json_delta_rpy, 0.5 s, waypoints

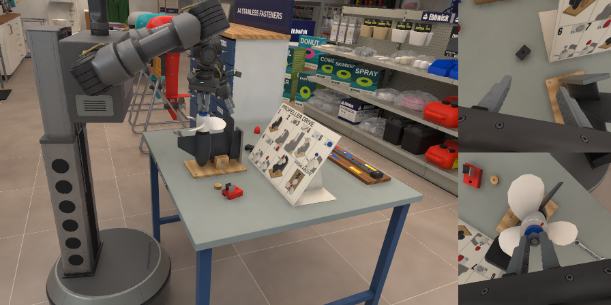R 421 -23 274, 0 0 -100, -90 44 0, 18. L 568 149 220, 41 -9 -91, -22 -98 0, 72. Base. Camera 299 -1325 676, 16 90 -41, 99 -15 6

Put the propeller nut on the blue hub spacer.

{"right": {"position": {"x": -0.2, "y": -0.8, "z": -1.1}, "rotation": {"roll": 0.0, "pitch": -0.1, "yaw": -26.9}, "grip": 0.26}, "left": {"position": {"x": 0.2, "y": -0.5, "z": -0.1}}}
